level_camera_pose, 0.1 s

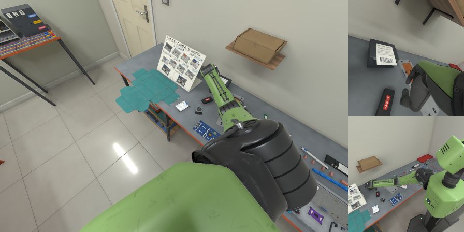R 285 635 574, -3 100 -2, 99 3 15, 6, tips 17 32 107, 18 62 108, 6 44 74, -10 40 66. Base. Camera 741, 0 86 52, 100 0 0
R571659394497600498599503515006t500500500i500500500m500500500r500500500 B500500500

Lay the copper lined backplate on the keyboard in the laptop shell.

R577659392498600498600502498006
